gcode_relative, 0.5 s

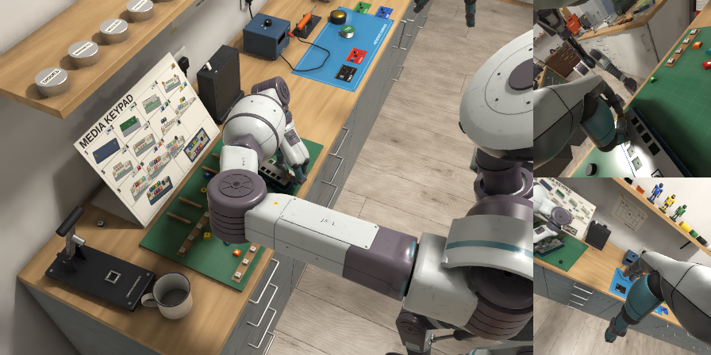R 327 -561 405, 0 0 -100, 100 -9 0, 119, tips 21 -14 152, 30 130 154, 6 130 155. L 576 -138 41, -1 -1 -100, 90 -43 -1, 3, tips 25 -41 133, 27 -73 135, 9 -56 78. Camera 262 696 1097, 27 -58 -77, -90 -43 1

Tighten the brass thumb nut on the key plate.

T1 G91 G1 X-0.1 Y-0.1 Z0.0
T2 G91 G1 X0.0 Y-0.1 Z0.0 A0.0 B0.0 C0.0 S5.6
T2 M100 (thumb) -0.5 7.9 1.7
T2 M100 (index) -0.3 -4.3 2.0
